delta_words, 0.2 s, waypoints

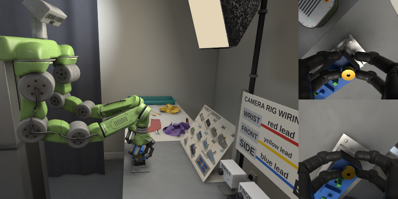R -29 545 903, -1 100 0, -75 0 -67, 20, tips 19 -17 131, 18 19 131, -18 21 130, -18 -21 130. L -72 546 1074, 0 100 0, 60 0 80, 20, tips 18 17 131, 18 -19 131, -18 -19 130, -18 20 131. Base. Camera 604, 0 25 97, 100 -2 0

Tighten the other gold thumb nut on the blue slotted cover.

R down 1 ccw 2 close 3t500502498i500495497m500494498r500506498 L away 1 ccw 2 close 2t500500498i500504497m500504498r500495497 B500500500
